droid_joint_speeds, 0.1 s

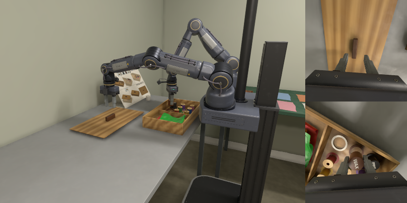R joints -25 50 -11 111 -24 28 6, 412 -80 72, 0 0 -100, 56 -83 0, 38. L joints 8 73 15 33 -36 76 -85, 686 247 108, 0 0 -100, -100 1 0, 44. Torso joints 580. Base. Camera -59 1230 510, 40 -86 -30, -91 -42 1

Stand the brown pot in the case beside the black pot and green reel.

[0.00, 0.16, -0.03, -0.03, -0.01, -0.13, 0.04, 0.71, 0.00, 0.00, 0.00, 0.00, 0.00, 0.00, 0.00, 0.60, 0.000, 0.000, 0.000, 0.00]
